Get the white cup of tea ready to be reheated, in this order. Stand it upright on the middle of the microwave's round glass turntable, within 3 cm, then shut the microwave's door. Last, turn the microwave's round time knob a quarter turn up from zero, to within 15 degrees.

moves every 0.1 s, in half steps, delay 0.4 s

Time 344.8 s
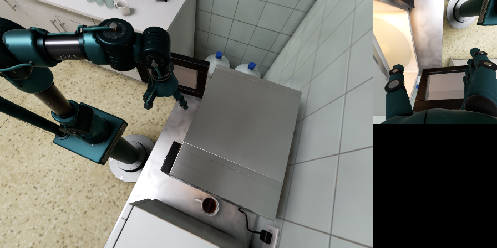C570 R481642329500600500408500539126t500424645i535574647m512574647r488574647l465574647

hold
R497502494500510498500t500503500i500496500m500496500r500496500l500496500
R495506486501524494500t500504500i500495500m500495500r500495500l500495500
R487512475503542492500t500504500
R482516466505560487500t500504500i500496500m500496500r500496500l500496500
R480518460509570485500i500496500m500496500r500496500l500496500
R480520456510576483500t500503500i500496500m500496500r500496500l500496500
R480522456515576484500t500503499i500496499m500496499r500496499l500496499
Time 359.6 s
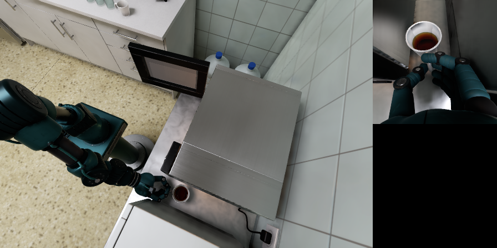C570 R472704247568567471461500408006t500477647i535487626m512501642r488500642l465501642

R444502506502476502500t500502500m500501500
R452500499500468502500
R456500498500466502500
R460500502500466500500
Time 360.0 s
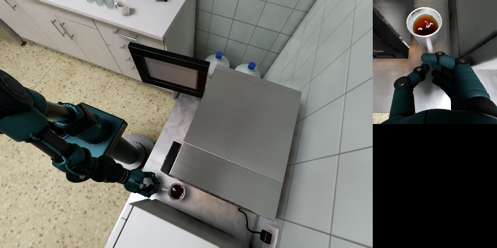C570 R460704251566572476466500406002t500480646i535487626m512501642r488500642l465501642

R462500504502466500500
R466500505502466498500
R469500507500468500500
R473500507500472500500
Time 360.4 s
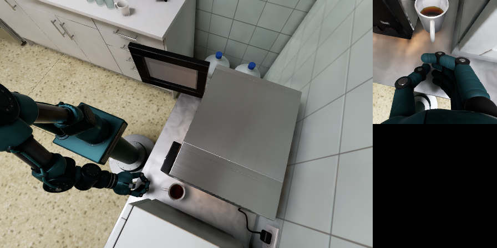C570 R450704252569572491488499401001t500481646i535487626m512502642r488500642l465501642

R478500504500478500500
R484500504500484500500
R492500503500490500500
hold
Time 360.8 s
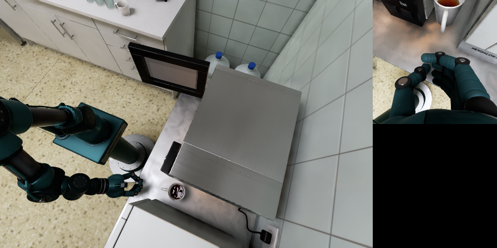C570 R444704253569572507510500400001t500481646i535487626m512502642r488500642l465501642

hold
hold
hold
hold
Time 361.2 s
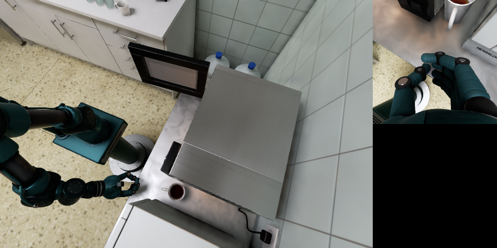C570 R442704254569572512518500402001t500481646i535487626m512502642r488500642l465501642

hold
hold
Rt500498499m500503502r500504502l500504502
Rt500497499m500505502r500505502l500504501
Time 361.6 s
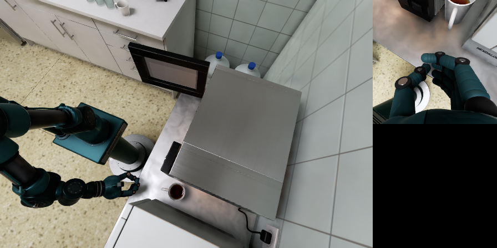C570 R442704254569572512518500402001t500481646i535487626m512502642r488500642l465501642

Rl500504501
Rt500498499m500504501r500504501l500504501
Rm500504501r500504501l500504501
Rt500499499m500504501r500504501l500504501
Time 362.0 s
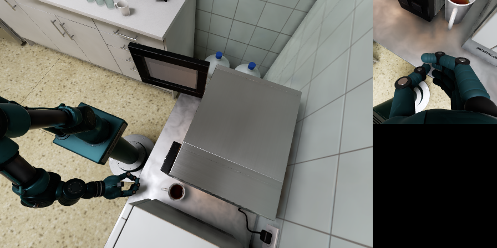C570 R442704254569572512518500402004t500481646i535487626m512504643r488503643l465503643

Rm500504501r500504501l500504501
Rm500504501r500504501l500504501
Rm500504501r500504501l500504501
Rm500504501r500504501l500504501
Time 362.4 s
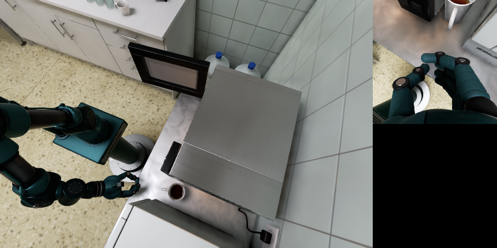C570 R442704254569572512518500402011t500479645i535487626m512508645r488507644l465508644

Rm500504501r500504501l500504501
Rm500504501r500504501l500504501
Rm500504500r500504500l500504500
R504500500500504500500m500504500r500505500l500504500
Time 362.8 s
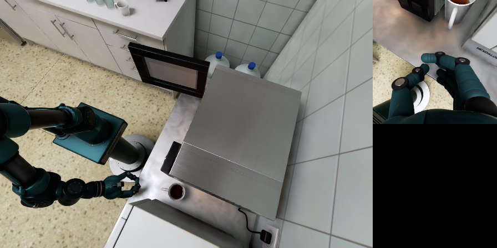C570 R442704254569572512518500402016t500478645i535487626m512513646r488512645l465512645

R512500501500512500500m500504500r500505500l500505500
R524500504500520500500m500505501r500506501l500505501
R535498505500530500500m500505501r500505501l500505501
R541498504500536500500
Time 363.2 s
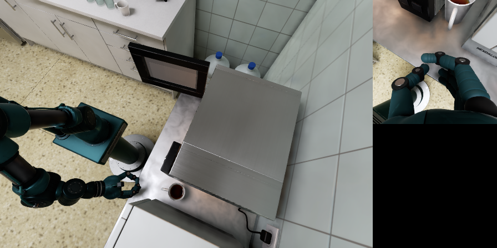C570 R442704254569572511517500401020t500478644i535487626m512517646r488516646l465516646

R545498504500538502500m500502500
R548498501500540502500
R550498499500540500500
R554500497500538498500
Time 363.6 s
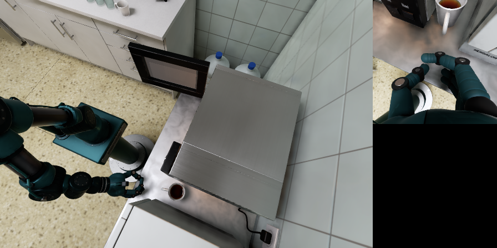C570 R448704254570572499498500400025t500478644i535487626m512522647r488522647l465522647

R560500492498532500500
R561500488498524500500
R557498482
R545500483
